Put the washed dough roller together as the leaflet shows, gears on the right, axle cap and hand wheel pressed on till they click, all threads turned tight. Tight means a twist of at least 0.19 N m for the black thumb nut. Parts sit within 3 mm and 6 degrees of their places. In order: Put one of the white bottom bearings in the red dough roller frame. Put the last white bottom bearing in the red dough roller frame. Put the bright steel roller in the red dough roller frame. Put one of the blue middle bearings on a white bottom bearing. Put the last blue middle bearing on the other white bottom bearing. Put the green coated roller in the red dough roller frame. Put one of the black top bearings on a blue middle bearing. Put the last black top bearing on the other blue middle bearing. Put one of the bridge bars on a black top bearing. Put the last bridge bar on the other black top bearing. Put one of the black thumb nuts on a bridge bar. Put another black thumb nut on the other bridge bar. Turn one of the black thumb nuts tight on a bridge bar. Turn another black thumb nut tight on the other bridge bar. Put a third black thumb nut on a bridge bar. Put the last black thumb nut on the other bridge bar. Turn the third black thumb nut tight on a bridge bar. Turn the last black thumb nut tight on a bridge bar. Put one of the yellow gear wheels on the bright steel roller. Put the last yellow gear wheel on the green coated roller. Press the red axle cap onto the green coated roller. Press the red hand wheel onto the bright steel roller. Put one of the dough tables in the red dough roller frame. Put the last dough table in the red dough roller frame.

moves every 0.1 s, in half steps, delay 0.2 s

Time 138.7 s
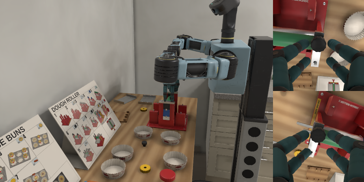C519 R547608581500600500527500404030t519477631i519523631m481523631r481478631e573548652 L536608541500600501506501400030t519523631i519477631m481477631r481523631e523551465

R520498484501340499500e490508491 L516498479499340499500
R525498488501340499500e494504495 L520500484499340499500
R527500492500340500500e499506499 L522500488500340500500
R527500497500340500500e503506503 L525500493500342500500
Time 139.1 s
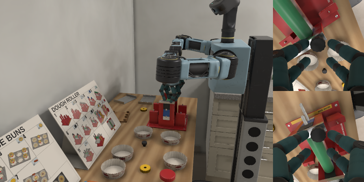C519 R549608578500600501591500458030t519477631i519523631m481523631r481478631e571549651 L538608537500600500580500440030t519523631i519477631m481477631r481523631e525551462

R527500503500342500500e509506511 L527498497500342500500
R526500507500342500500e510508509 L527498503500342500500
R522498512501350499500e512506514 L526498507500348500500
R517498511501388499500e510506512 L519500506500388500500
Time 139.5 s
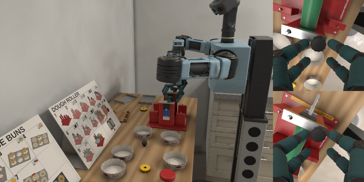C519 R553608578499600500591500541030t519477631i519523631m481523631r481478631e572550652 L541608536500600500598500521030t519523631i519477631m481477631r481523631e525550462

R510500507500434500500e507502507 L512500505500434500500
R506500503
hold
hold
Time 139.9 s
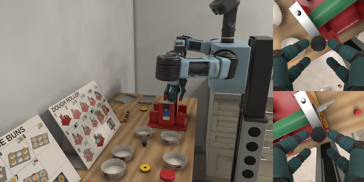C519 R555608579500600500561500579030t519477631i519523631m481523631r481478631e573550653 L543608537500600500576500565030t519523631i519477631m481477631r481523631e524550464

hold
R503500503500492500500t500504500i500496500m500495500r500504500 L503500500500492500500t500495500i500506500m500505500r500495500
R503500503501486499500 L503500500499486499500
R503500503t500504500i500496500m500495500r500504500 Lt500495500m500505500r500495500
R501500501500500500500t500503499i500496499m500496499r500504499 L503500500500500500500t500495498i500509497m500509497r500491497
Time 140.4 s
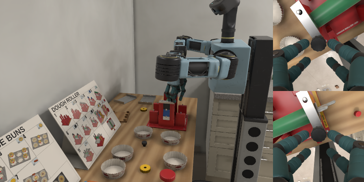C519 R555608579500600500559500581026t519479631i519521631m481521631r481479631e574550653 L543608537500600500574500567025t519520631i519479631m481479631r481521631e524550464

R497500494500544500500t500511496i500483494m500483494r500517494 L497500494500544500500t500489496i500517493m500516494r500484494
R491500489500592500500t500519492i500472487m500473487r500527487 L490500491500592500500t500489495i500518492m500516493r500484493e505500488
R485500487500632500500t500519492i500472486m500476487r500524487 L483498489500630500500t500489496i500518493m500511496r500489496e506502484
R481498488500650500500t500517493i500475488m500487493r500513493 L478498494500650500500t500490497i500515494m500503499r500497499e505498488
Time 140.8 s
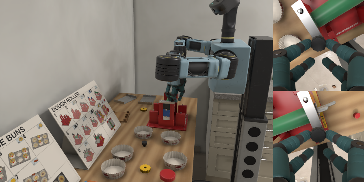C519 R555608579500600500564500577019t519482630i519517630m481510628r481490628e573550653 L543608537500600500579500562019t519518630i519482631m481491628r481509628e524550463

R478498494501656501500t500514495i500478491m500491496r500509496 L477498498500656500500t500491498i500514495m500501500r500499500
R477498498501658501500t500512496i500481492m500494497r500506497e492490490 L478498504500660500500t499492498i500512496m500500501
R478498504501660501500t500511497i500483494m500495498r500505499e499488499 L479498508501660499500t499493498i500511497m500499501r500501501
R479498508500660503500t500510497i500485494m500497499r500503499e503488503 L482498514501660499500t500495498i500509497m500497501r500503501
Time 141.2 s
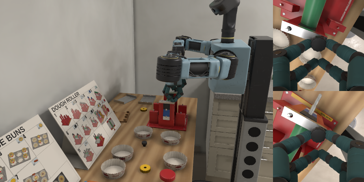C519 R552608578501600500600499509018t518483630i519517630m481506627r481494626e571550651 L540608536500600500599500488019t519518631i519482631m481493627r481507627e525550462

R482498514500660503500t500509497i500486495m500498499r500502499e506496505 L487498518501660499500t500496499i500507498m500496501r500505502
R484498518500660503500t500507498i500488496m500500501r500500501e509498508 L490498520501660501500t500497500i500506499m500495502r500505502
R488500522500660500500t500506499i500490497m500502501r500498501e513496512 L495498523501660501500t500498500i500505499m500495502r500505502
R494500524500660500500t500505499i500492497m500503501r500497501e516494515 L500498524501660501500
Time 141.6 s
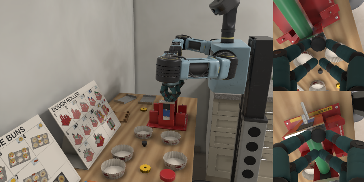C519 R548608579500600500571500430019t518482630i519518631m481507627r481493627e572548651 L536608538501600500555499417020t519518631i519481631m481490629r481510629e524551463

R500500524500660500500t500504499i500493498m500503501r500496501e518496516 L504500525500660500500t500499500i500505499m500497501r500503501
R504498525500660500500t500503499i500495498m500504501r500496501e519496515 L510500525500660500500i500504498m500497500
R511498524501660501500t501502499i500496499m500505501r500496501e521498519 L515500522500660500500r500502500
R515498522501658501500e521494516 L521500519500660500500t500499499i500503499m500498500r500502500
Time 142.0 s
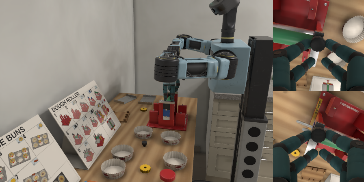C519 R547608583500600500493500400020t518482631i519518631m481509629r481490629e575548654 L536608542500600500473500404021t519518631i519481632m481486630r481514630e522551468

R519500518501658501500t500504499i500493498m500500501r500500501e519494515 L523498513501660499500
R523500513500658500500t500507498i500489496m500495498r500505498e519494515 L527498509501660499500t500498499i500505499m500501500r500499500
R524500509500660500500t500508497i500486495m500492497r500508497e516494512 L527498503501660499500t500494498i500510497m500506498r500494498
R527498503500660500500t500507498i500487496m500494498r500505498e512496508 L528498499501660501500t500491497i500514495m500511496r500490496
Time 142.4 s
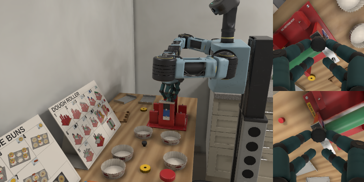C519 R549608586500600500420500440020t519482631i519519631m481513630r481488629e578547656 L538608545500600500409500458022t519519631i519481631m481484630r481516630e521552471

R525498499500660500500i500489497m500498500r500501500e509494505 L527498495501660501500t500490497
R527498495500652500500t500505499i499490497m500501501r500498501e504492501 L525498490501652501500t500491497i500512496m500505498r500495498
R520498493500612500500t500504499i499492498m500503501r500497501 L518498492500612500500t500492498i500510497m500500501r500500501
R513498495500566500500t500504499i499494498m500504501r500496501 L511498494t500494498i500509497m500498501r500502501
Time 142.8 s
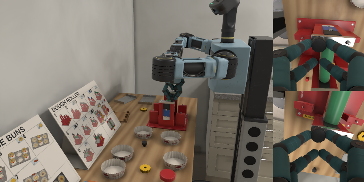C519 R552608587500600500402500522020t518482631i519518631m481507628r481492628e580546658 L542608545500600500409500542020t519518631i519482631m481493627r481508627e521552471

Rt500503499i499495498m500505501r500495501 Li500508497m500497501r500503501
Rt500502500i499496499m500505502r500495502 Lt499495498i500506498m500496501r500504501
Rt500503499i499495498m500503501r500498501 L503498500500502500500t499496499i500505499m500495502r500504502
Rt500505499i499492498m500498500r500502500 Lm500497501
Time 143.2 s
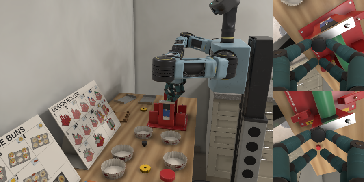C519 R554608586500600500418500557021t518482631i519518631m481512629r481488629e580545657 L543608544500600500431500573020t519519631i519482631m481491628r481509628e521552471

R503500500 Lt500494499i500509498m500501500r500499500
Rt500504499i499494498m500498499 L504500501500500500500t500495498i500507498
R503500500500508500500t500501499i500498499m500501500r500499500 L506500500500508500500t500498499i500502499m500501499r500499499
R503500500500506500500t500498500i500501500m500503501r500497501 L504500498500506500500t500501500i500498500m500498500r500502500
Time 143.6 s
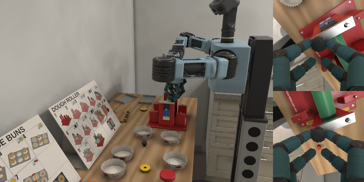C519 R554608586500600500418500557020t518482631i519518631m481511630r481488629e580545657 L543608544500600500432500573021t519519631i519482632m481488629r481512630e521552471

R497500503500466500500t500496500i500503500m500506501r500494501 L500498503500466500500t500503500i500496500m500495501r500504501
R490498505500414500500t500495500i500505500m500507500r500494500 L492498509500414500500t500505500i500495500m500494501r500506501
R483498506500372500500t500497500m500505500r500495500 L485500511500372500500
R479500502500352500500i500502500m500505500r500495500e494506497 L479500508500352500500t500501500m500495501r500506501e500496503
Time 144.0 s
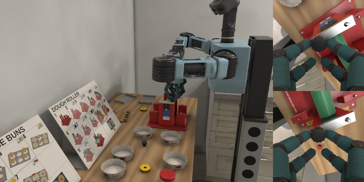C519 R554608586500600500415500552025t518479631i519520631m481515630r481485630e580546658 L544608544500600500428500569026t519521631i519479632m481486629r481513630e521553471

R477500498500344500500m500505501r500495501e491504495 L476500502500344500500m500495501r500505501e501494499
R477500493500342500500e487502491 L477500498499342501500m500495501r500505501e501492496
R480498490500340500500r500497501e484504488 L477498493499340501500e504494487
R482498484500340500500e481506485 L478498488499340501500i500501499r500503500e504494484
